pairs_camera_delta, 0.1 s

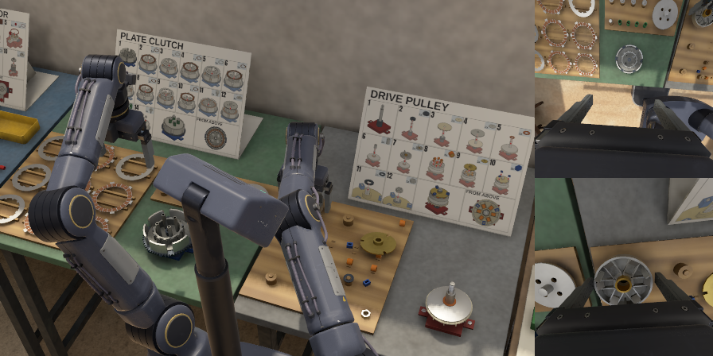R 97 61 1920, 6 71 70, 92 23 -31, 110. L -308 -48 1624, 6 72 69, 93 22 -30, 110. Base. Camera 1432, -6 -72 -70

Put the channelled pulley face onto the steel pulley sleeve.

R: position x=+0 y=+0 z=+0 grip=-40 | L: position x=+0 y=+0 z=+0 rotation rx=+0.1 ry=+0.0 rz=+0.0 | base forward=+0 left=+0 turn_left=+0.0
